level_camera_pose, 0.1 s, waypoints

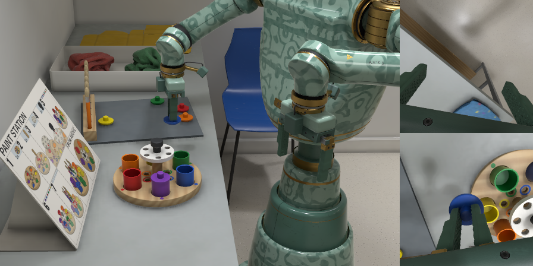R -69 688 1492, -1 100 0, 24 0 -97, 16. L 216 571 1014, -1 100 0, 54 0 -84, 110. Base. Camera 843, 1 45 89, 100 -1 0
R483672623499600500524500403016 L554643503499600500554500416110 B500500500

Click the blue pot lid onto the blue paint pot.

R485672615499600499523500403008 L554643503500600500554500416110
